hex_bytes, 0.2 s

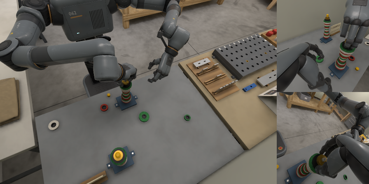R -31 531 363, 1 100 0, 58 0 81, 34, tips 17 21 123, 26 72 125, 6 72 125, -13 40 66. L 94 563 427, -57 82 4, -5 -9 99, 39, tips 17 -8 116, 27 -84 117, 6 -43 75, -13 -40 66. Camera 1555, 5 87 49, 100 -6 0

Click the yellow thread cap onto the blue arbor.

7FE7F77F98107EF70DBC98008008008008008008008008008008008008017FF800800800800999800800800800800800800800800800800800
